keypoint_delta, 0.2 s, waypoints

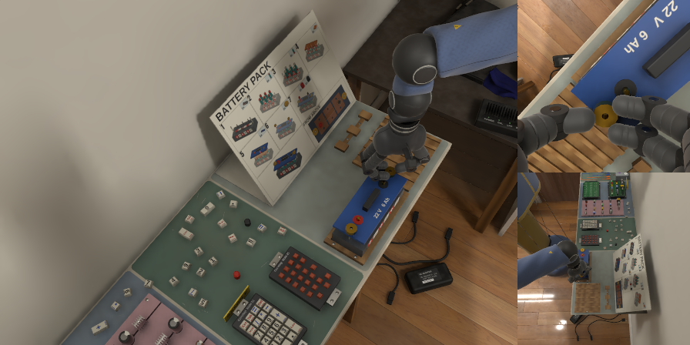R 224 995 636, -1 100 1, -100 0 -8, 13, tips 0 -20 158, 15 17 161, -15 15 160. Base. Camera 1092, -8 83 55, 100 9 0

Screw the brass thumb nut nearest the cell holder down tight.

R499501498487500489516501508t500506498i500493496m500494497 B500500500
